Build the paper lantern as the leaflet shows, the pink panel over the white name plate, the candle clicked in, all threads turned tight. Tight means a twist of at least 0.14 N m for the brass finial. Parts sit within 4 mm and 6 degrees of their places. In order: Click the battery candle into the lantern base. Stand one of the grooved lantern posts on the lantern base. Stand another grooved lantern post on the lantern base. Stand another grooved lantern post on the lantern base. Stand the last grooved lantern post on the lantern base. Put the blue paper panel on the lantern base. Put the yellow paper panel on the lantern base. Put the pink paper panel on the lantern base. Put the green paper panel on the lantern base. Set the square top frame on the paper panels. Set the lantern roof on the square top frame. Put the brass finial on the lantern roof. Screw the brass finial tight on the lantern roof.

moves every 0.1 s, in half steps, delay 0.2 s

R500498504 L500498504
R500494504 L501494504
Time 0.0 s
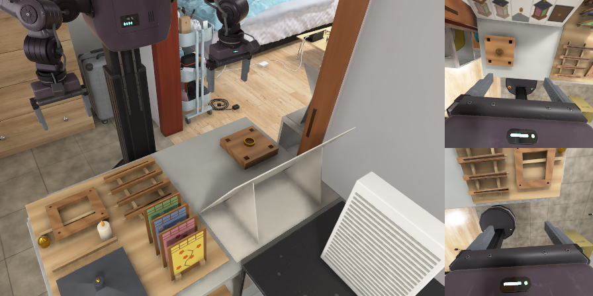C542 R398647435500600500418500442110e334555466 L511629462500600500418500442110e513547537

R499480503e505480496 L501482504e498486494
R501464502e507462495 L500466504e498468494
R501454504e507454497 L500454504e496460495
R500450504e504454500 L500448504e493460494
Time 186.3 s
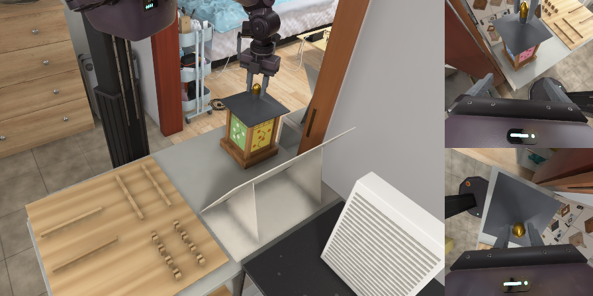C542 R534642474500600500592500462038e472542442 L537640525497576436400500505110e507570637

R497498499500388500500
R496498500502388499500e501496508
R496498500502386499500e500502500
R497500497500388500500e503504503
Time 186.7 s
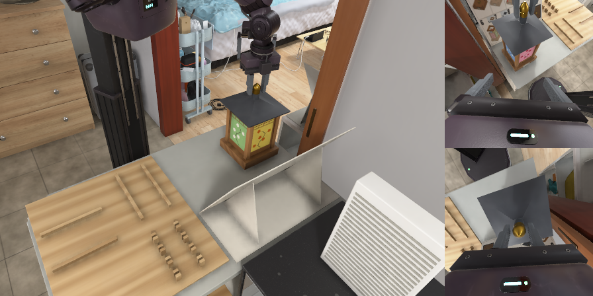C542 R534642474500600499589500546038e472535447 L537640525497576436400500505110e507570637

R497500497500388500500e503504503
R496498500500386500500e503504501
R496498500500388500500e503502503
R498498501500388500500e503504503
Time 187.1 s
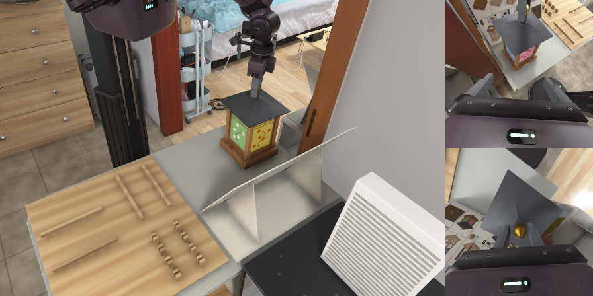C542 R534642473500600500533500594038e472536447 L537640525497576436400500505110e507570637

R497498499502388499500e502500506
R497500499502388499500e501500504
R496498500500388500500e503504501
R496498500500388500500e504506500
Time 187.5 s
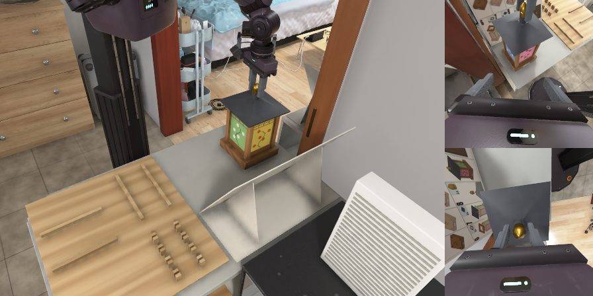C542 R534642473500600500441500580038e471535447 L537640525497576436400500505110e507570637

R497498499500388500500e504502505
R497500499500386500500e503500507
R496500500500386500462
R496498500500388500500
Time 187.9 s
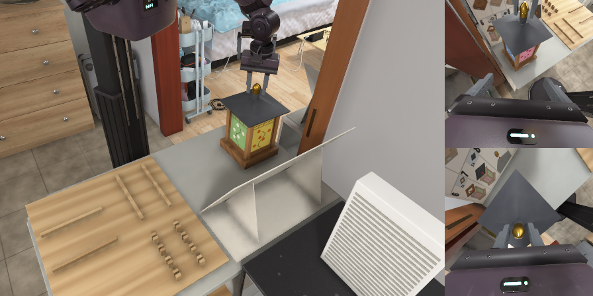C542 R534642473500600500400500507038e471535447 L537640525497576436400500505110e507570637

R497498499500396500500
R497498499502436499500
R496498500
R495498498500498500500
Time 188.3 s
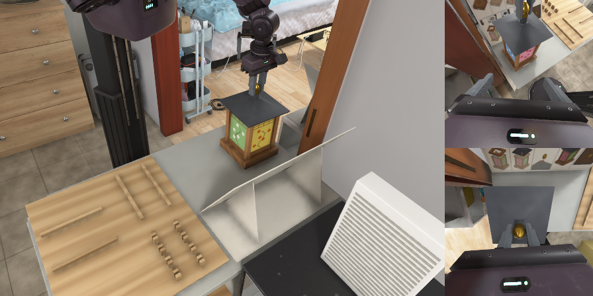C542 R534642473500600500425500433027e471531452 L537640525497576436400500505110e507570637

hold
hold
hold
hold
R497498499500548500500
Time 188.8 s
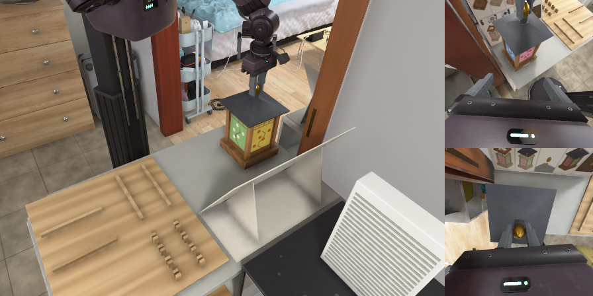C542 R534642473500600500428500431026e471530452 L537640525497576436400500505110e507570637

R497498499500596500500
R497498499500612500500
R497498499500614500500
R496498500499612498500
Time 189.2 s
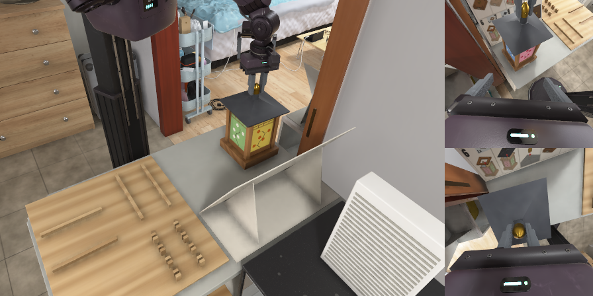C542 R534642473500600500404500471026e471533449 L537640525497576436400500505110e507570637

R496498500499612498500
R496498500500614500500
R498498501500614500500
R497498499500612500500
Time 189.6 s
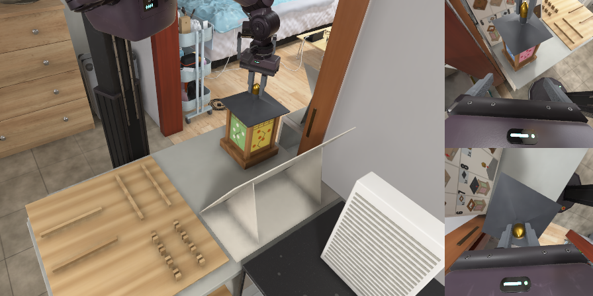C542 R534642473500600500416500555026e472540443 L537640525497576436400500505110e507570637

R497498499499612498500
R496498500499614498500e505526492
R496500500500614500500
R496500500500612500500e505512502
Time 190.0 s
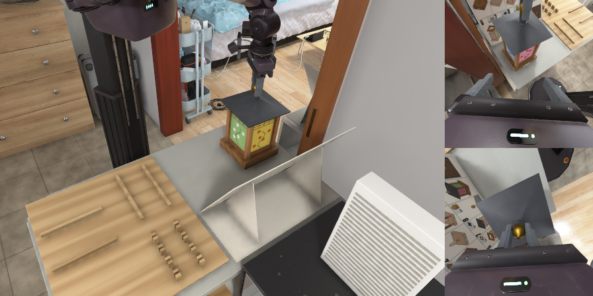C542 R534642473500600500488500599026e473547439 L537640525497576436400500505110e507570637

R497498499500612500500e503498507
R496498500500614500500e505500507
R496498500500614500500e505500507
R497498499500612500500e505502507
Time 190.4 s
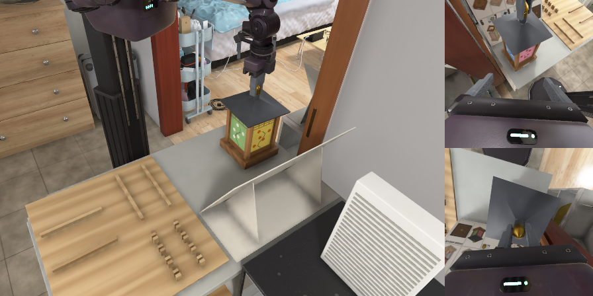C542 R534642474500600500568500573026e473549438 L537640525497576436400500505110e507571637

R497498497500612500500e507506508
R495500498500614500500e504502505
R496500500500614500500e505500507
R496500500501614502500e505502507
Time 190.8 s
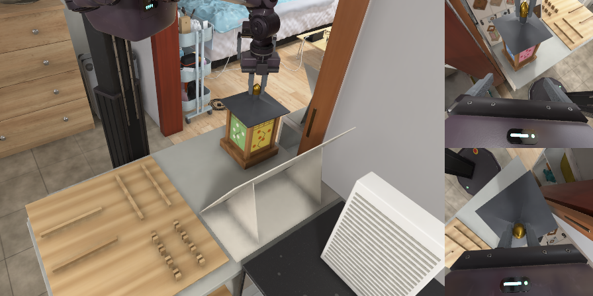C542 R534642473501600500600499495026e473549437 L537640525497576436400500505110e507570637

R496500500501614502500e505502507
R496500500500612500500e503506503
R496500500500604500512e504502505
R495498498501566502500
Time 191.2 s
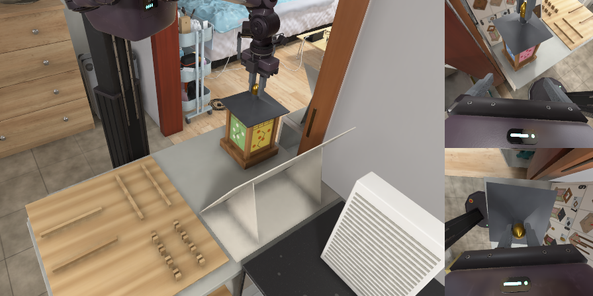C542 R534642474501600500560499420026e473549438 L537640525497576436400500505110e507570637

hold
hold
hold
hold
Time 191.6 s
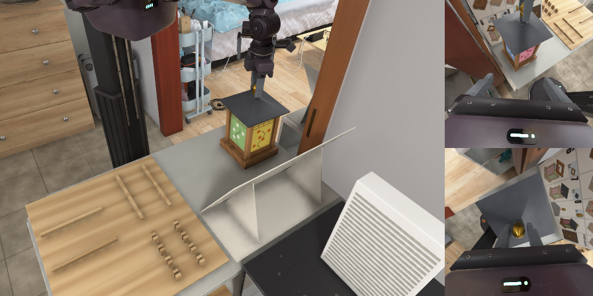C542 R534642473500600500525500403038e473549438 L537640525497576436400500505110e507570637

R497500499499492498500
R497500499499452498500e500482513
R497498499500406500500
R496496501500388500500
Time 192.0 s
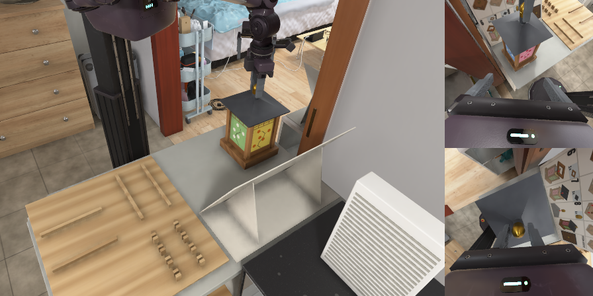C542 R534642473500600500532500405038e473549438 L537640525497576436400500505110e507570637

R496498500500386500500e501474521
R497498499500384500500
R497498499500384500500e499470526
R496500500500384500500
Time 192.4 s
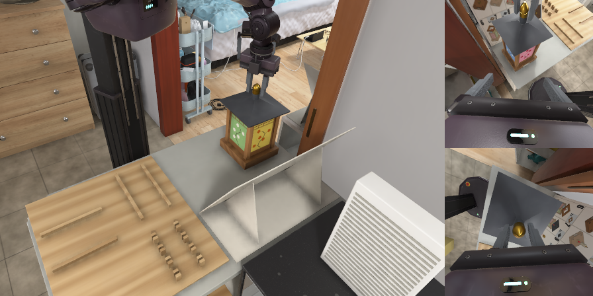C542 R534642473500600499592500462038e472543441 L537640525497576436400500505110e507570637

R496498500500384500500
R497498499502386499500
R497498499502386499500e503496507
R496498500500384500500e503504503
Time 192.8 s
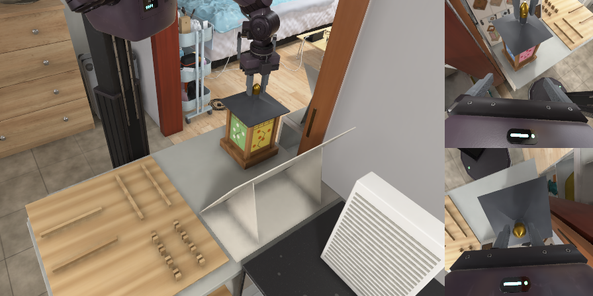C542 R534642474500600500588500548038e472536446 L537640525497576436400500505110e507571637

R497500497500386500500e503504503
R497500499500386500500e503502503
R496498500500384500500e503502503
R496498500500384500500e503504501
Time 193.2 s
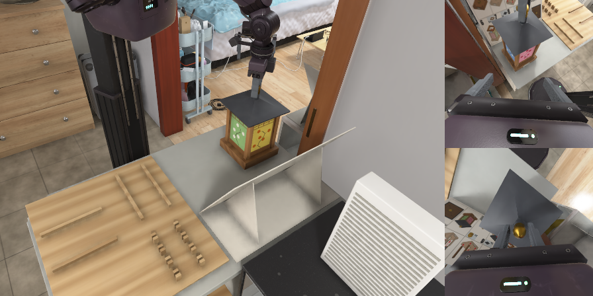C542 R534642473500600500519500598038e471535447 L537640525497576436400500505110e507570637

R497498499500384500500e502506499
R497498499502386499500e501502504
R497498499502386499500e502500506
R496498500500384500500e504502505
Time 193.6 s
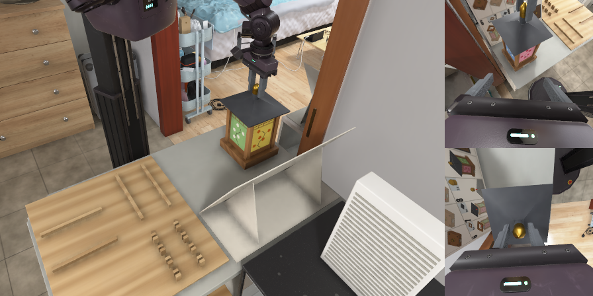C542 R534642473500600500435500576038e472535447 L537640525497576436400500505110e507570637

R496500500500384500462e505506502
R496500500500384500500e503504503
R497498499500394500500
R497498499500434500500
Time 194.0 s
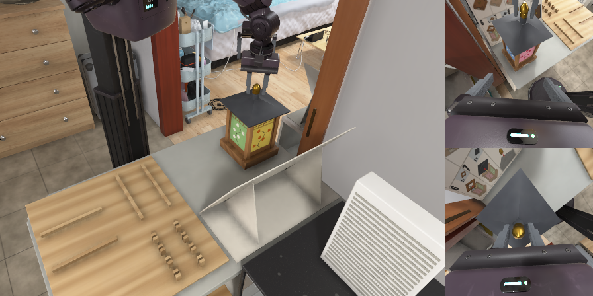C542 R534642474500600500400500498038e471535448 L537640525497576436400500505110e507570637

hold
hold
R496498500500500500500
hold
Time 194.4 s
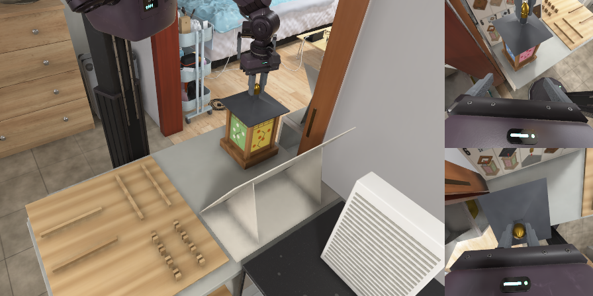C542 R534642474500600500409500459026e471533449 L537640525497576436400500505110e507570637

hold
R496498500500546500500
R496500500500592500500
R497500499499606498500
R497500499500606500500
R497500499500606500500
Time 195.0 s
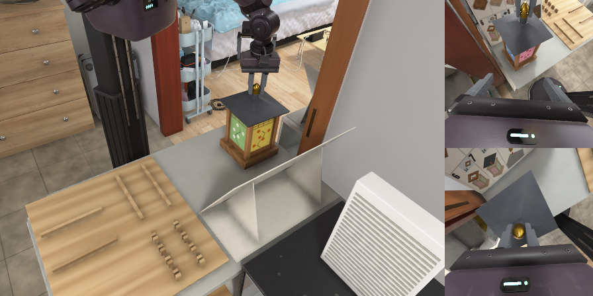C542 R534642474500600500400500502026e472536447 L537640525497576436400500505110e507570637

R497500499499608498500
R496500500499608498500
R497500499500606500500
R497500499500606500500
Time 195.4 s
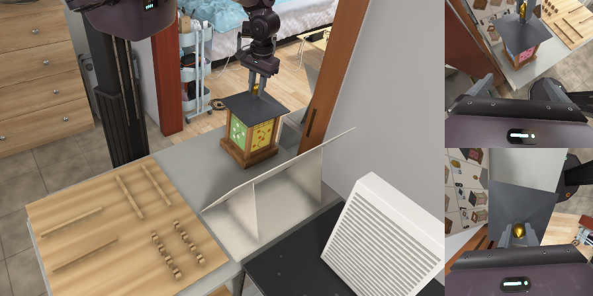C542 R534642474500600500434500575026e472542442 L537640525497576436400500505110e507570637

R496500500500608500500
R496500500500608500500e503514497
R497500499500606500500
R497500499498606501500e505502507
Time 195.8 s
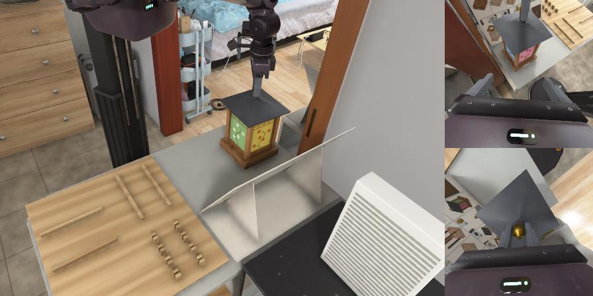C542 R534642474500600500510500599026e473549438 L537640525497576436400500505110e507570637

R496500500498606501500e503496507
R496500500500606500500e502498506
R495500498500608500500e505500509
R497500497500608500500e504504505
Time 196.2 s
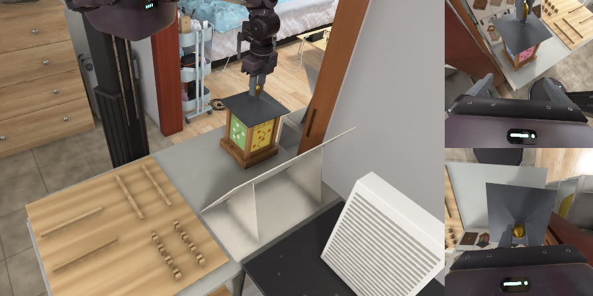C542 R534642474500600500580500560026e473549438 L537640525497576436400500505110e507570637

R497500499500606500500e505502507
R497500499500606500500e505502507
R496500500500608500500e505500507
R495500498501608502500e504502505
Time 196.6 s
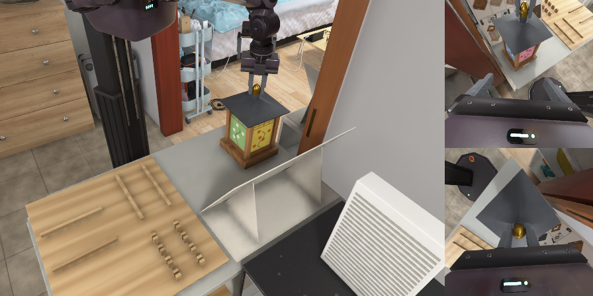C542 R534642474501600500598499483026e473549438 L537640525497576436400500505110e507571637

R495500498500606500500e506508504
R496500500500606500500e504504505
R496500500501600502512e504506505
R496500500500564500500
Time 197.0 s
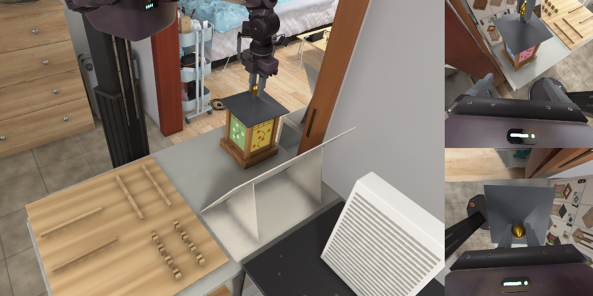C542 R534642474501600500555499416026e473549438 L537640525497576436400500505110e507570637

R497500499500524500500
hold
hold
hold
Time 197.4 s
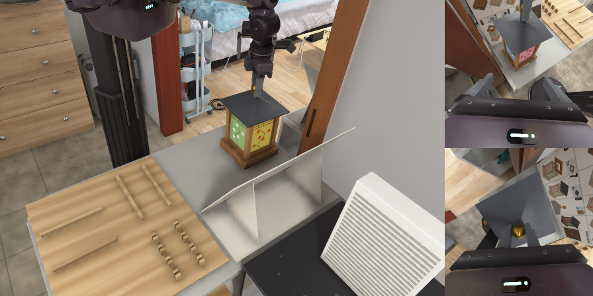C542 R534642473500600500519500402034e473550438 L537640525497576436400500505110e507571637

R496498500500494500500
R496498500500460500500
R496498500502424499500e500478511
R496498500502408499500
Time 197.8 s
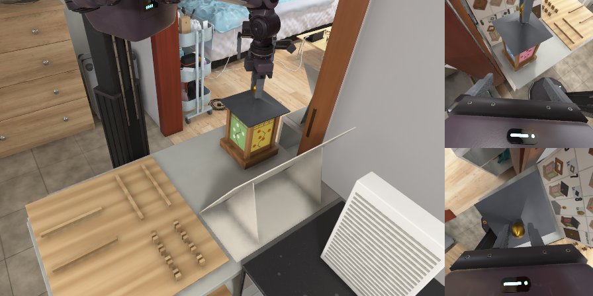C542 R534642473500600500525500403038e473550438 L537640525497576436400500505110e507571637

R497498499499406498500
R497498499499406498500
R496498500500406500462e501476521
R497498499500406500500
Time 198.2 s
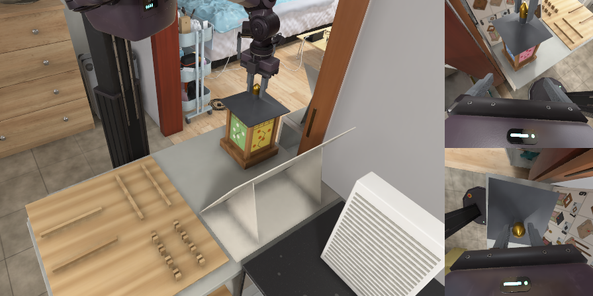C542 R534642473500600500581500442038e472545440 L537640525497576436400500505110e507570637

R497498499500414500500
R496498500500448500500
R496498500500482500500
hold
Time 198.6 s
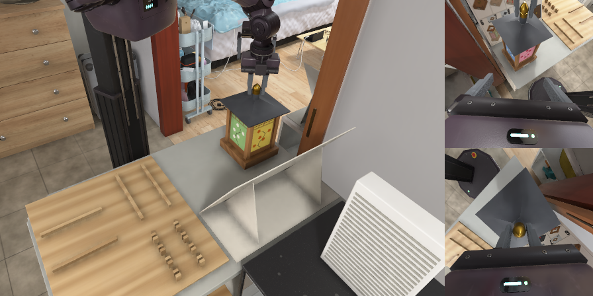C542 R534642473500600500600500504027e472540443 L537640525497576436400500505110e507570637

R497500499
hold
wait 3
R496500500500530500500
R496500500500560500500e504514494
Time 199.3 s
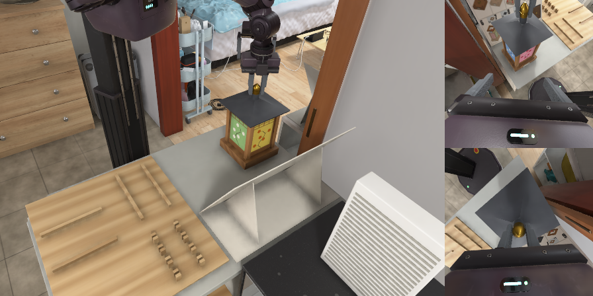C542 R534642473500600500600500507026e472540444 L537640525497576436400500505110e507570637

R497500497500572500500
R497500497500574500500
R497500497500574500500
R497498499499574498500
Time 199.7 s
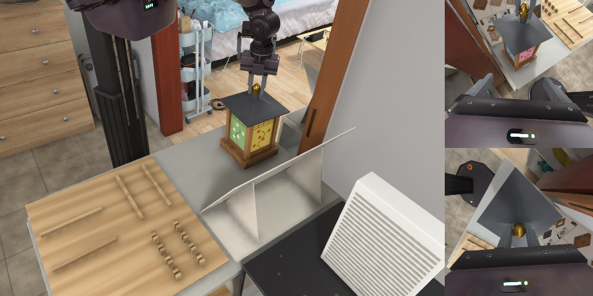C542 R534642474500600500596500472027e472542442 L537640525497576436400500505110e507570637

R497498499499574498500e505518496
R497498499500568500500
R497498499500542500500
R497498499500516500500
